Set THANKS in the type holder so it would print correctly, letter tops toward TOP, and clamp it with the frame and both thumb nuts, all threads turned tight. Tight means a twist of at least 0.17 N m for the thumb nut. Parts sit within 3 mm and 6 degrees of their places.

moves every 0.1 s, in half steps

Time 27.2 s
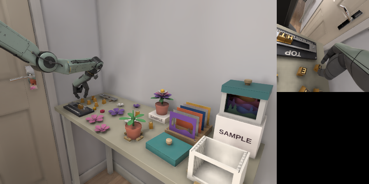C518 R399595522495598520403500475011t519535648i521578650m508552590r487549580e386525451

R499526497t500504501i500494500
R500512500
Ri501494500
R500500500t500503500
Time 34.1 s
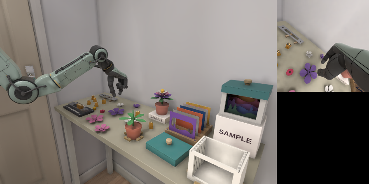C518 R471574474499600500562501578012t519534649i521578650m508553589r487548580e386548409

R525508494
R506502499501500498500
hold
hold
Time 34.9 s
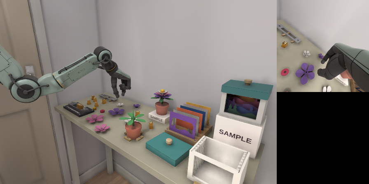C518 R474575474500600500562500578012t519534649i521578650m508553589r487548580e388547409

B500500496
R498500503 B500500495
R497500505500498500500 B500500495
R495500508 B500500494
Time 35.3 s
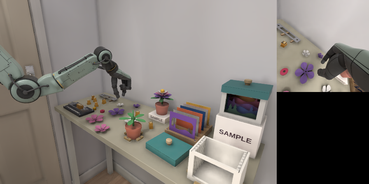C518 R475575473500600500563500578012t519534649i521578650m508553589r487548580e388547409

R492500509500498500500 B500500493
R491498511500498500500 B500500492
R490500512500496500500 B500500492
R490500512 B500500491
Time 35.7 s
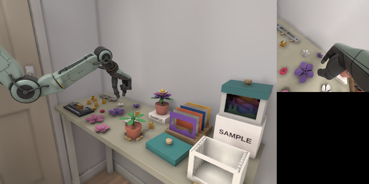C518 R475575472500600500563500578012t519534649i521578650m508553589r487548580e388547409

R488500516500496500500 B500500490
R487498518 B500500489
R487500518500496500500 B500500488
R486500519500496500500 B500500488
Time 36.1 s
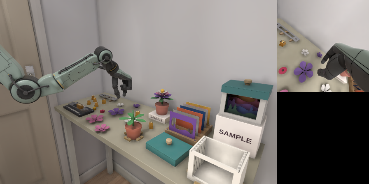C518 R476575471500600500564500577012t519534649i521578650m508553589r487548580e389547408

R483500523500496500500 B500500487
R482500524500496500500 B500500486
R481500523500494500500 B500500485
R480500525500494500500 B500500485
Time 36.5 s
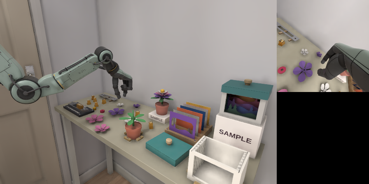C518 R477575471500600500564500577012t519534649i521578650m508553589r487548580e389548408

R478500527502494501500 B500500484
R479500529502494501500 B500500483
R478500531500494500500 B500500482
R475500532500494500500 B500500482
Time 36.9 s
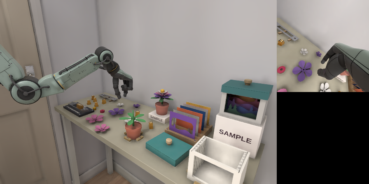C518 R477575470500600500565500576012t519534649i521578650m508553589r487548580e390548407

R475500532500494500500 B500500482
R474500533500492500500 B500500481
R473500535500492500500 B500500480
R473500535500492500500 B500500480
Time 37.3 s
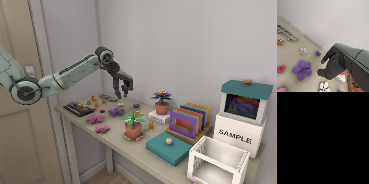C518 R478575469500600500565500576012t519534649i521578650m508553589r487548580e390548406

R473500535502492501500 B500500479
R471500538502492501500 B500500479
R471500538500492500500 B500500478
R470500540500492500500 B500500478
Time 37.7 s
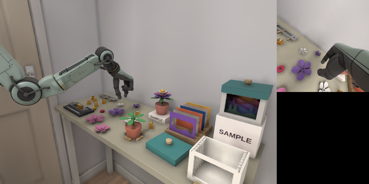C518 R478575469500600500565500576012t519534649i521578650m508553589r487548580e391548405

R469500542500492500500 B500500477
R469498542500492500500 B500500477
R469498542500490500500 B500500477
R468500544502490501500 B500500477
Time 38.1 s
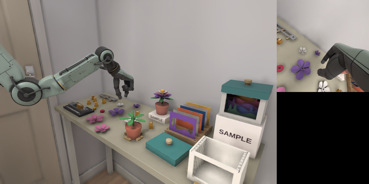C518 R479575468500600500565500576012t519534649i521578650m508553589r487548580e392549405

R465500544502492501500 B500500476
R465500544500492500500 B500500476
R468500544500490500500 B500500476
R467500545500490500500 B500500476
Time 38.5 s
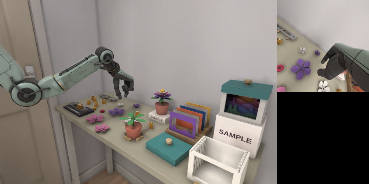C518 R479575468500600500566500575012t519534649i521578650m508553589r487548580e392549404

R466500547502490501500 B500500475
R467500545502490501500 B500500475
R467498545500490500500 B500500476
R466498547500490500500 B500500476
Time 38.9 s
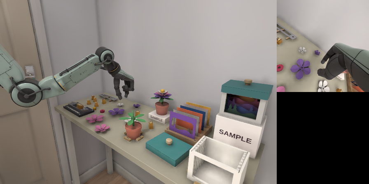C518 R479575467500600500566500575012t519534649i521578650m508553589r487548580e393549403

R466500547500490500500 B500500475
R466500547500490500500 B500500475
R466500547502490501500 B500500475
R466500547502490501500 B500500476
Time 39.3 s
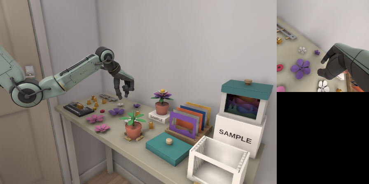C518 R479575467500600500566500575012t519534649i521578650m508553589r487548580e393549402

R466500547500492500500 B500500476
R466500547500492500500 B500500476
R467500545502490501500 B500500475
R467500545502490501500 B500500476
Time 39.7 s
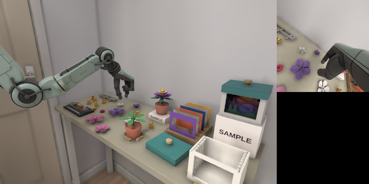C518 R479575467500600500566500575012t519534649i521578650m508553589r487548580e394549401

R467500545500490500500 B500500477
R465500544500490500500 B500500477
R467498545500490500500 B500500477
R467500545500490500500 B500500477
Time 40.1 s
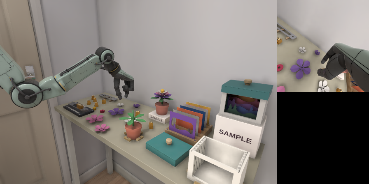C518 R479575467500600500566500575012t519534649i521578650m508553589r487548580e394549400

R468500544502492501500 B500500478
R469500542502492501500 B500500478
R469500542500490500500 B500500479
R469500542500490500500 B500500479
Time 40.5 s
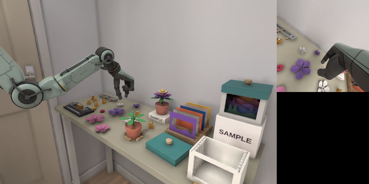C518 R479575467500600500566500575012t519534649i521578650m508553589r487548580e395549400

R470500540500492500500 B500500480
R471500538500492500500 B500500480
R471498538502492501500 B500500480
R474498538502492501500 B500500481
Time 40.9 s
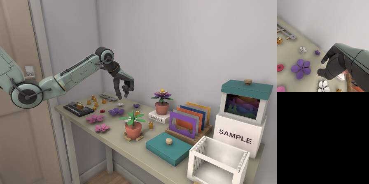C518 R479575468500600500566500575012t519534649i521578650m508553589r487548580e395549399

R474500538500492500500 B500500482
R472500537500492500500 B500500483
R473500535500494500500 B500500483
R475500532500494500500 B500500483
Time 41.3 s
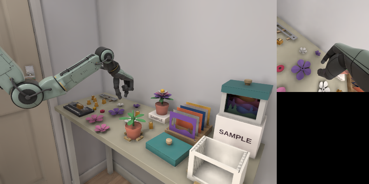C518 R478575468500600500566500575012t519534649i521578650m508553589r487548580e395549399

R476500530502492501500 B500500484
R478500531502494501500 B500500485
R478500531500494500500 B500500486
R479500529500494500500 B500500487
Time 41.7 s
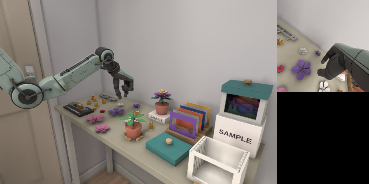C518 R478575469500600500565500576012t519534649i521578650m508553589r487548580e395549398

R480500528500494500500 B500500488
R482500524500494500500 B500500488
R481500523500494500500 B500500489
R482500522 B500500490
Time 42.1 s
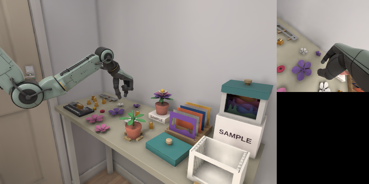C518 R478575469500600500565500576012t519534649i521578650m508553589r487548580e396549398

R484500521502496501500 B500500490
R486500519502496501500 B500500491
R487500518500496500500 B500500492
R488500516500496500500 B500500493
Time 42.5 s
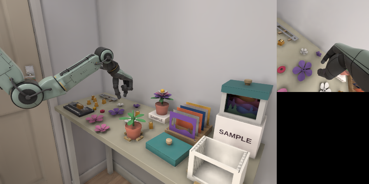C518 R477575470500600500565500576012t519534649i521578650m508553589r487548580e395549398

R489500517 B500500494
R490500515500498500500 B500500495
R491500511500496500500 B500500496
R492500509 B500500497
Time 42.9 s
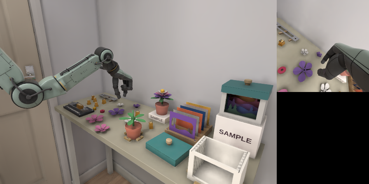C518 R477575471500600500564500577012t519534649i521578650m508553589r487548580e396548398

R493500507 B500500498
R496500507 B500500498
R495498508500498500500
R486498515500496500500
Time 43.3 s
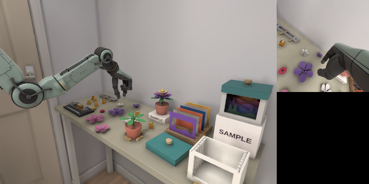C518 R476575472500600500564500577012t519534649i521578650m508553589r487548580e395548398

R483500515500496500500 B501500500
R489500507 B503500501
R494500498 B504500501
R492502497 B505500500
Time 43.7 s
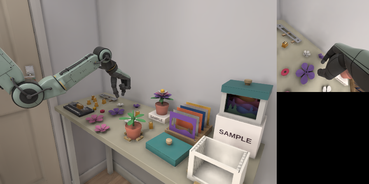C518 R474575474500600500562500578012t519534649i521578650m508553589r487548580e395549399

R488500497 B506500500
R485498498 B507500500
R483500497 B508500500
R483502497 B509500500
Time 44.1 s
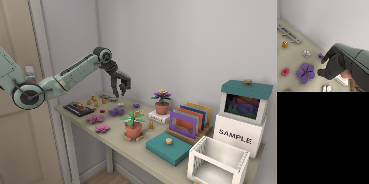C518 R474575474500600500562500578012t519534649i521578650m508553589r487548580e396550398

R482500495 B510500500
R479500496 B511500500
R477500495 B512500500
R475500494 B512500500
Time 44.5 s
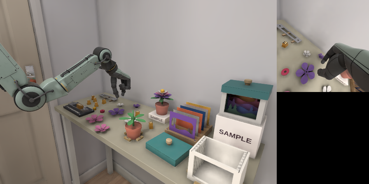C518 R474575474500600500562500578012t519534649i521578650m508553589r487548580e397552397

R474500496 B513500500
R472500496 B514500500
R472500496 B515500500
R471500494 B515500500
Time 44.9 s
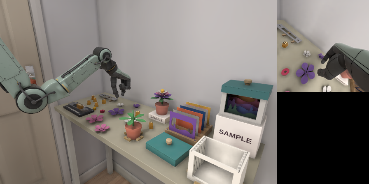C518 R474575474500600500562500578012t519534649i521578650m508553589r487548580e399553397

R469502492 B515500499
R468500494 B516500499
R468500494 B516500500
R468500494 B516500500
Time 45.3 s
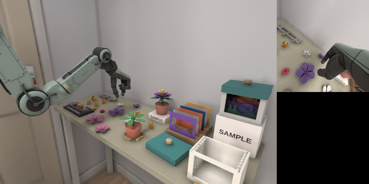C518 R474575473500600500562500578012t519534649i521578650m508553589r487548580e401555395

R468500494 B517500500
R467500493 B517500500
R468500494 B516500500
R468502494 B516500500
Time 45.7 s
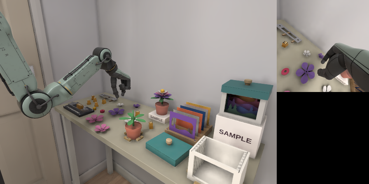C518 R474575473500600500562500578012t519534649i521578650m508553589r487548580e404557393

R467500496 B517500500
R468500494 B516500500
R469500492 B516500500
R468500494 B516500500
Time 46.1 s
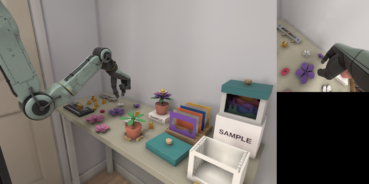C518 R474575473500600500562500578012t519534649i521578650m508553589r487548580e406558391

R470500495 B515500500
R473500495 B514500500
R473500495 B514500499
R473500495 B513500499
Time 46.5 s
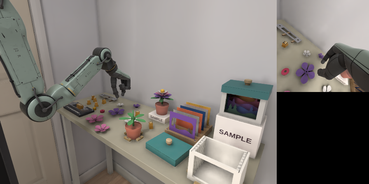C518 R474575473500600500563500578012t519534649i521578650m508553589r487548580e409558389

R474500496 B512500500
R477500495 B511500500
R481498497 B511500500
R481500497 B510500500
